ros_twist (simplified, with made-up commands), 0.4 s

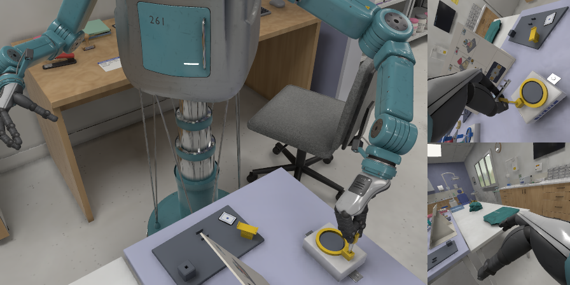R 427 -255 1024, 16 81 -57, 99 -15 6, 96, tips 15 -12 123, 21 106 124, 4 106 125. L 468 507 929, 18 22 -96, -78 62 0, 2, tips 15 -34 125, 16 -56 126, 6 -45 63. Base. Camera 1041 377 1594, -75 -22 -63, -27 96 -1

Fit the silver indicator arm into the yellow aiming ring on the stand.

right_twist: {linear: {x: 0.000, y: 0.000, z: 0.000}, angular: {x: 0.00, y: 0.00, z: 0.00}}
right_gripper: {position: 0.096}
right_thumb: {thumb_x: 0.000, thumb_y: 0.000, thumb_z: 0.000}
right_index: {index_x: 0.000, index_y: 0.000, index_z: 0.000}
right_middle: {middle_x: 0.000, middle_y: 0.000, middle_z: 0.000}
left_twist: {linear: {x: 0.000, y: 0.001, z: -0.021}, angular: {x: 0.00, y: 0.00, z: 0.00}}
left_gripper: {position: 0.000}
left_thumb: {thumb_x: 0.000, thumb_y: 0.000, thumb_z: 0.000}
left_index: {index_x: 0.000, index_y: 0.000, index_z: 0.000}
left_middle: {middle_x: 0.000, middle_y: 0.000, middle_z: 0.000}
cmd_vel: {linear: {x: 0.000, y: 0.000}, angular: {z: 0.000}}
